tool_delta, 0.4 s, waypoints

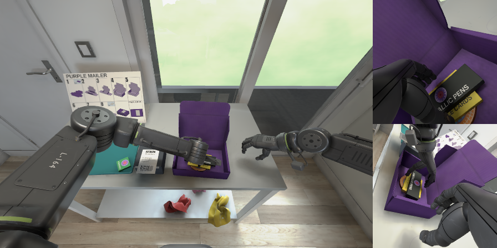R 252 473 303, -12 99 8, -83 -14 54, 40, tips 13 13 104, 18 66 105, 3 65 105, -11 66 102, -23 67 92. L 67 562 347, -1 100 0, -25 0 -97, 69, tips 13 1 105, 18 -80 105, 4 -81 105, -10 -80 102, -23 -81 89. Base. Head 0 45. Camera 1416, 0 71 71, 100 0 0

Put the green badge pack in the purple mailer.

R501501500500500500499t500500500m500500500r500500500l500500500 L469551438500500500501t500500500i500499500m500500500r500500500l500500500 B500501500 E500500
